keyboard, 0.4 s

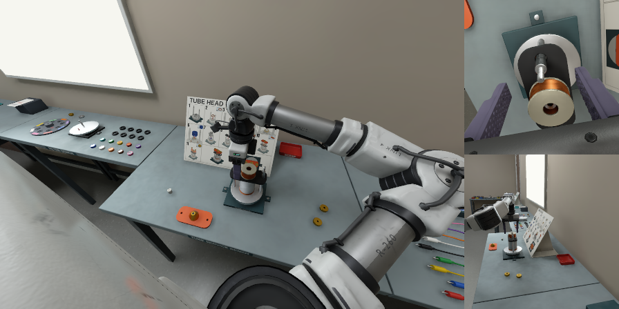R 26 383 356, 0 100 0, 24 0 97, 72. Base. Camera 543, 0 68 74, 100 0 0

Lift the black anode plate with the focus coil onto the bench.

> d23 f24 s4
